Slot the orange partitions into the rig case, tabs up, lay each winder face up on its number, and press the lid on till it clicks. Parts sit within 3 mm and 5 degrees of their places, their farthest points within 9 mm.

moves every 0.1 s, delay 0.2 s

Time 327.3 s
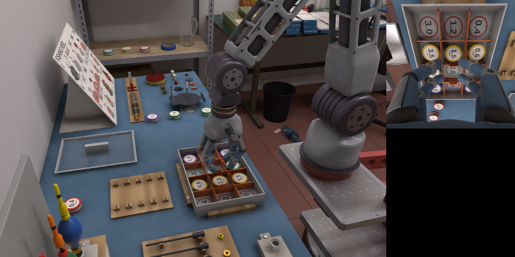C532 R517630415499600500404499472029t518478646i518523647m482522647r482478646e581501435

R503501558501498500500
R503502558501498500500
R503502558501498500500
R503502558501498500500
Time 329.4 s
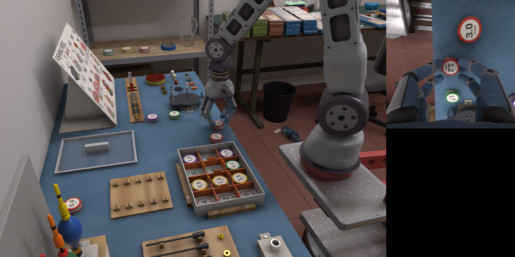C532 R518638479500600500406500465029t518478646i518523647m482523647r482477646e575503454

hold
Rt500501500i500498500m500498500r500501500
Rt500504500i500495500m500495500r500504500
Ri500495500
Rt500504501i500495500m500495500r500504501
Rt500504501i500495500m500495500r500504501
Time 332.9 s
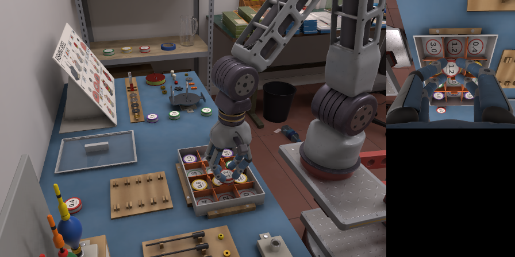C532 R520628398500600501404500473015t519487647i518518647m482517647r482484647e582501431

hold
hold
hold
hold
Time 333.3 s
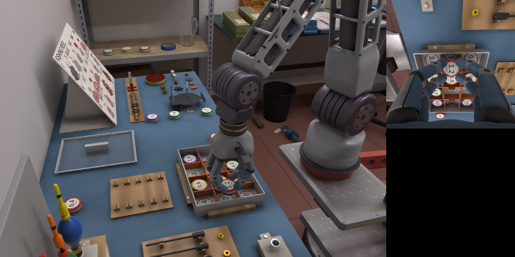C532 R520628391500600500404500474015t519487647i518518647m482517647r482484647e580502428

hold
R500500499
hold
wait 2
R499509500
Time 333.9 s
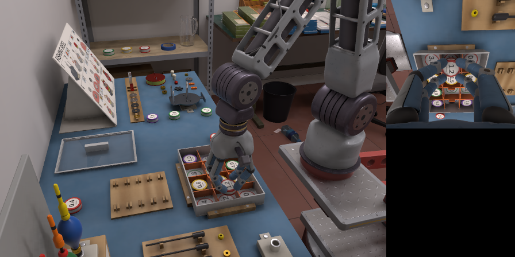C532 R520628391500600500404500474015t519487647i518518647m482517647r482484647e580502428

R499517500
R499518500
R500514500
R500511500
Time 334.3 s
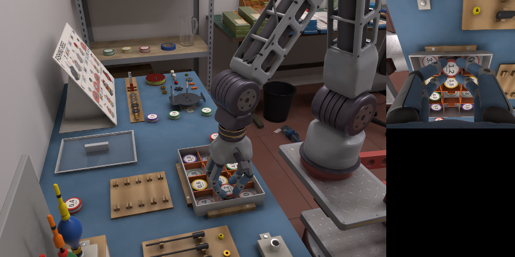C532 R520633391500600500404500474015t519487647i518518647m482517647r482484647e578503426

R500509500
R500505500
Rr500507498
Rt500502499i500495498m500495498r500505498
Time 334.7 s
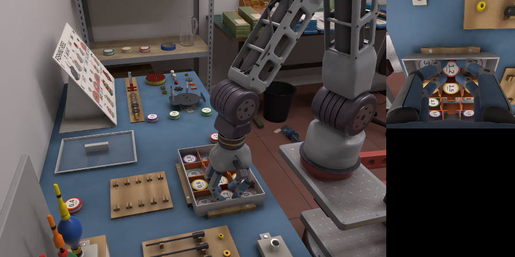C532 R520637391500600500404500474015t519487647i518518647m482517647r482484647e574504424

Rt500498499i500498499m500499499r500501499
Rt500495500i500501500m500501500r500498500
Rt499495500m500502500r500498499
Ri500502500r500498499
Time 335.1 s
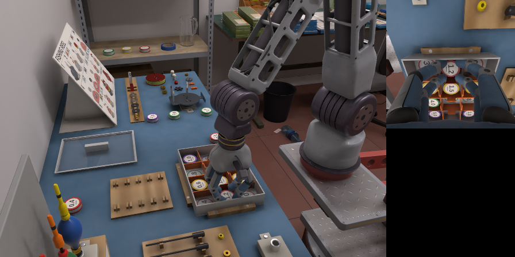C532 R520637391500600500404500474015t519486646i518517647m482517646r482483647e574504424

Rt500498500r500498500
hold
hold
R500495500
R500488502t500498500i500503500m500503500r500497500
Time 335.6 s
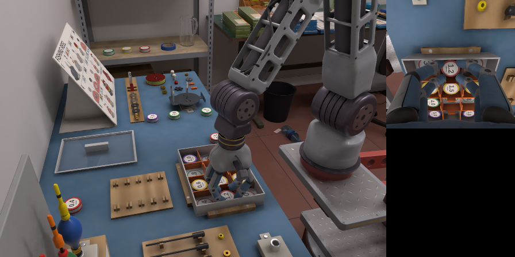C532 R520637391500600500404500474021t518481646i518518646m482518646r482482646e574504424

R499482510500499500500t500496500i500505500m500505500r500495500
R498480521500497500500i500504500m500504500r500496500
R497487537500495500500
R496495550500493499500
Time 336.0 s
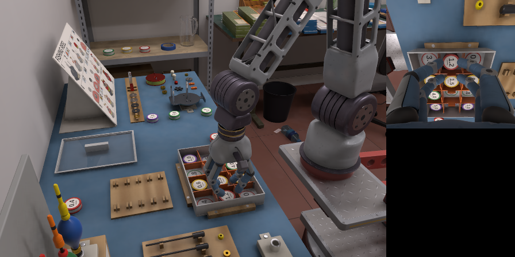C532 R520632394500600500404500473027t519479646i518521646m482521647r482479647e577503427

R496500556500493500500
R496500558500492500500
R496500558501492500500
R495500558501492500500
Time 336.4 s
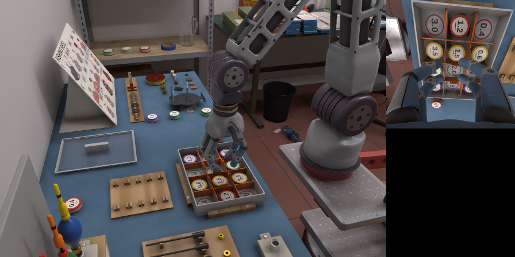C532 R518629416500600499407500463030t519477646i518523647m482523647r482477647e582501435

R495500558501492500500
R496500558501492500500
R496500558501492501500
R495500558501492501500
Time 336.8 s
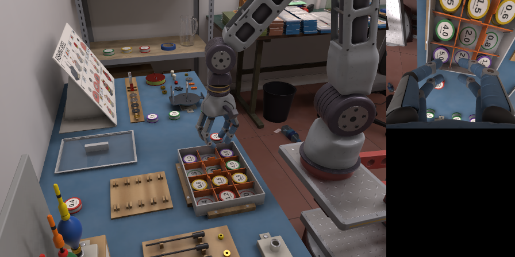C532 R515629441501600499412500452030t519477646i518523647m482523647r482477647e583500441

R495500558501492500500
R495500558501492500500
R495500558501492500500
R495500558501492500500
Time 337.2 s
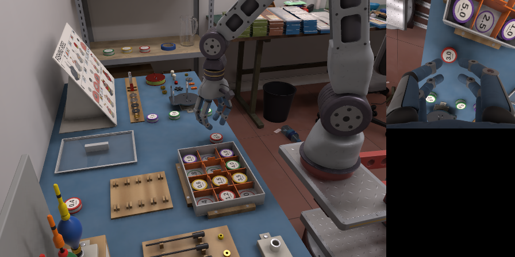C532 R513629465500600499418499442030t519477646i518523647m482523647r482477647e580501447

R495500558501492500500
R496500556501493500500
R497500546501494500500
R497500533501495500500
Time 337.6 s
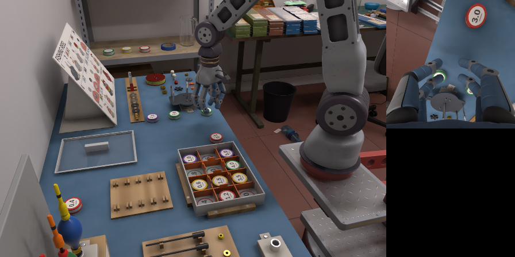C532 R510629490500600499426499433030t519477646i518523647m482523647r482477647e574503456

R498500518
hold
R500500500501500500500
hold
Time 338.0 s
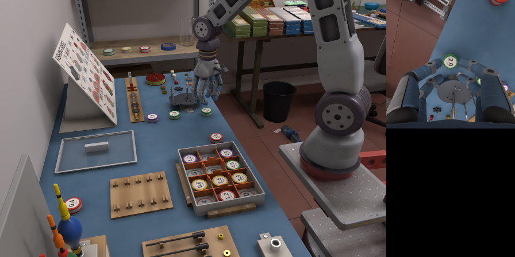C532 R509629502500600499430499429030t519477646i518523647m482523647r482477647e570506463

hold
hold
hold
R500508500
R500517500
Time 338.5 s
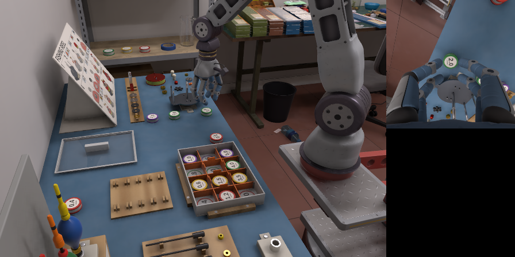C532 R509629502500600500430500429030t519477646i518523647m482523647r482477647e570506462

R500519500500499500500
R501516500
R500513500
R500511500
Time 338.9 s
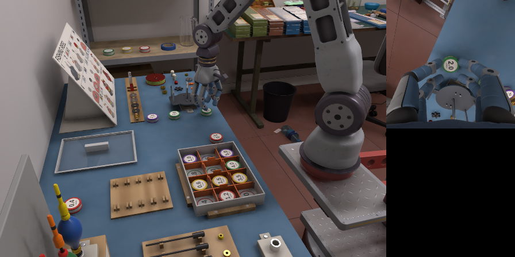C532 R509635502500600500430500428030t519477646i518523647m482523647r482477647e567507464

hold
R500502500
hold
Rt500503500i500497500m500496500r500504500
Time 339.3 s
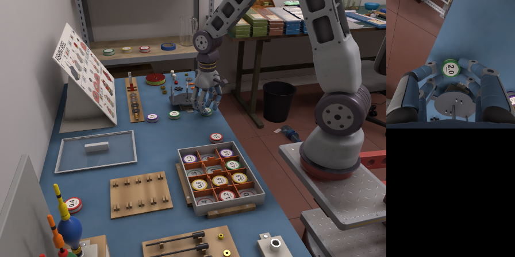C532 R509639502500600500430500428030t519477646i518523647m482523647r482477647e564508466

Rt500505500i500495500m500495500r500505500
Rm500495500r500505500
Rt500505500i500495500m500495500r500505500
Rt500505500i500495500m500495500r500505500
Rt500505500i500495500m500495500r500505500
Rt500505500i500495500m500494500r500506500
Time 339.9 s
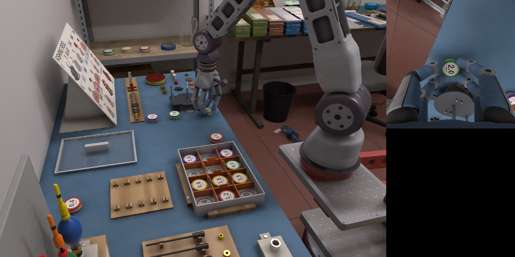C532 R509639502500600500430500428020t519482647i518519647m482518647r482482647e564508466

Rt500505500i500499500m500499500r500502500
Rt500501500i500497499m500497499r500503499
Rt500504498i500492497m500492497r500508497
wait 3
R500491500
R500481498
